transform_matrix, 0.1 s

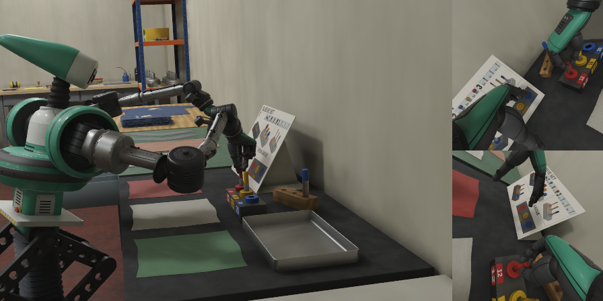R 577 -220 127, 4 -2 -100, 89 45 3, 7, tips 15 34 124, 24 55 125, 6 57 125, -10 43 56, -22 42 51. L 637 -40 180, 0 1 -100, -67 74 1, 96, tips 15 12 123, 21 -106 124, 4 -106 125, -13 -107 122, -28 -104 102. Base. Camera -471 -1638 526, 56 80 -19, 81 -58 -5
right matrix: -0.453 0.891 0.036 0.577 0.891 0.454 -0.015 -0.220 -0.030 0.025 -0.999 0.127; gripper: 0.007; thumb: 0.015 0.034 0.124; index: 0.024 0.055 0.125; middle: 0.006 0.057 0.125; ring: -0.010 0.043 0.056; little: -0.022 0.042 0.051
left matrix: -0.739 -0.674 -0.004 0.637 -0.674 0.739 0.008 -0.040 -0.003 0.009 -1.000 0.180; gripper: 0.096; thumb: 0.015 0.012 0.123; index: 0.021 -0.106 0.124; middle: 0.004 -0.106 0.125; ring: -0.013 -0.107 0.122; little: -0.028 -0.104 0.102
base: 0.000 0.000 0.000

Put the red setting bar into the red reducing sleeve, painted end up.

right gripper: 0.016; thumb: 0.015 0.029 0.124; index: 0.024 0.062 0.125; middle: 0.006 0.064 0.125; ring: -0.010 0.042 0.057; little: -0.022 0.041 0.052
